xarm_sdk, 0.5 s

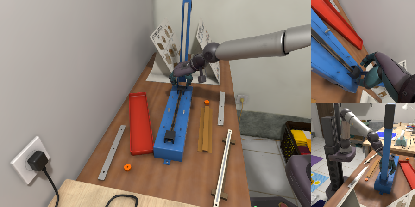R 495 -451 113, -6 -42 -91, 97 -22 4, 43, tips 15 18 124, 23 76 125, 6 76 125, -10 40 66, -22 39 60. Base. Camera 607 360 596, 1 -81 -59, -100 1 -4
arm.set_servo_cartesian([495.2, -451.2, 113.1, 177.7, 25.0, 76.1])
arm.set_gripper_position(380)
arm.move_thumb(15.2, 18.2, 124.1)
arm.move_index(23.3, 76.1, 125.2)
arm.move_middle(6.2, 76.1, 125.5)
arm.move_ring(-10.0, 40.1, 66.1)
arm.move_little(-21.6, 39.3, 59.9)
base.move(0.0, 0.0, 0.0)

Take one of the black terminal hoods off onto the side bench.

arm.set_servo_cartesian([494.7, -450.6, 86.6, 177.7, 25.0, 76.1])
arm.set_gripper_position(381)
arm.move_thumb(15.3, 18.0, 124.1)
arm.move_index(23.3, 76.3, 125.2)
arm.move_middle(6.1, 76.2, 124.8)
arm.move_ring(-10.0, 40.1, 65.9)
arm.move_little(-21.4, 39.3, 60.1)
base.move(0.0, 0.1, 0.0)
